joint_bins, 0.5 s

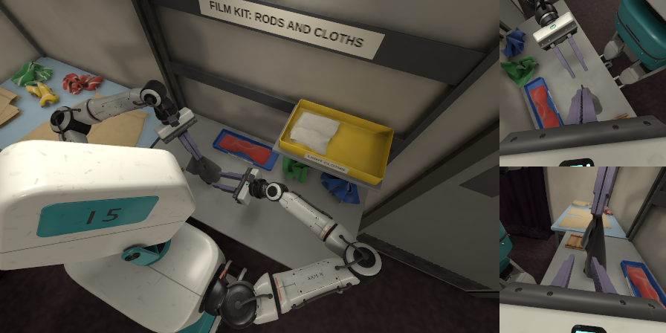R joints 93 53 -107 121 140 -23 -62, 375 24 177, 0 91 -43, 100 0 -1, 41. L joints 109 48 -84 106 -57 86 -50, 394 112 271, -9 -40 -91, -93 36 -7, 2. Torso joints 326. Base. Camera 77 -259 973, 44 22 -87, 43 -90 -1

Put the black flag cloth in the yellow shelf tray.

129 118 127 125 125 134 134 81 124 128 128 128 127 127 122 0 128 128 128 128
